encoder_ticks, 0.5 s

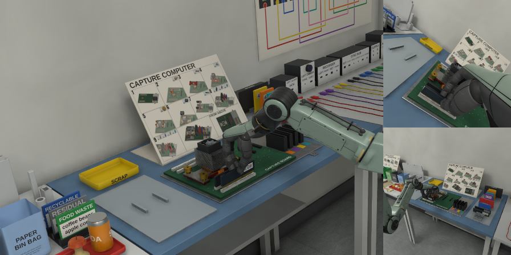R joints -20 -2 118 -14 -73 19, 559 143 869, 14 2 -99, 99 0 14, 2, tips 19 45 148, 31 66 150, 8 66 149, -13 52 68. Torso joints 658. Base. Camera -389 1007 1493, 74 -56 -36, -63 -76 -11
1821,2023,3390,1894,1220,2266,2,19,45,148,31,66,150,8,66,149,-13,52,68,658,0,0,2048

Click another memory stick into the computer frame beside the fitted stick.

1825,2019,3379,1900,1234,2266,0,21,59,143,29,58,147,8,61,146,-13,52,68,658,0,0,2048
